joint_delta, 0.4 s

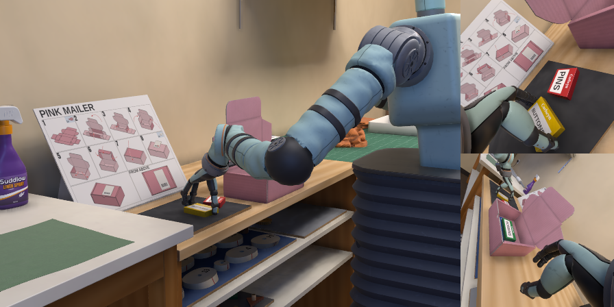R joints 11 51 -9 127 76 -73 19, 428 -228 884, 14 11 -98, 76 63 18, 40, tips 13 13 105, 18 66 105, 4 66 105. L joints 25 50 -31 106 50 -72 58, 498 262 782, 0 0 -100, -99 11 0, 68, tips 13 -1 105, 18 -83 106, 4 -80 105. Torso joints 241. Base. Camera -341 1462 1196, 52 -83 -19, -85 -53 0

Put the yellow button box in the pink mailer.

R499500500500500501499501t500500500i500501501m500500500 L527512514578552386580484t501483500i499508502m500509500 B500500500
